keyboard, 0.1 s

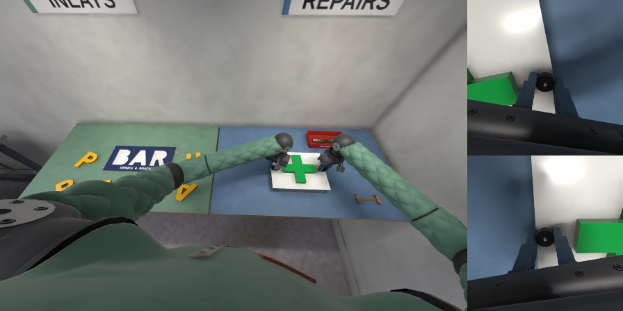R 475 795 474, 0 100 -1, -99 0 -17, 27. L 214 797 484, 0 100 0, -89 0 46, 27. Base. Camera 859, 0 82 58, 100 0 0

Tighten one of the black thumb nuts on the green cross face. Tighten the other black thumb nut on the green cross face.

R> e13 x10 L> e13 x9
